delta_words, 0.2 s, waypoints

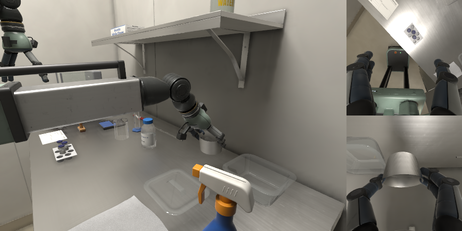R 122 262 565, 48 77 42, -66 0 75, 73, tips 0 -49 145, 12 40 147, -12 42 147. L -521 72 659, 0 100 1, 99 0 -13, 126, tips 0 75 145, 12 -74 147, -12 -74 147. Camera 397, 0 31 95, 100 0 0

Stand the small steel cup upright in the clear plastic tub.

R right 45 up 24 near 58 cw 3 close 15t500513500i500489499m500488499 L right 0
